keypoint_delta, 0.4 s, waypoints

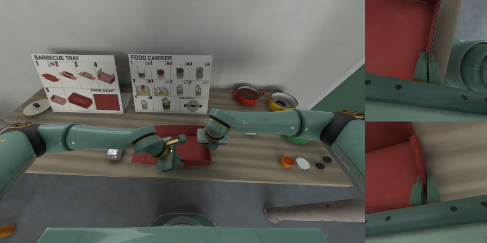R 112 493 254, 1 99 14, 100 -1 -3, 6. L -7 497 180, 50 87 0, -2 0 -100, 1. Base. Head 0 52. Camera 531, 0 78 62, 100 0 0

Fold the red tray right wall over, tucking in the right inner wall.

R500508501495499499504499499 L501500500499501504499501495
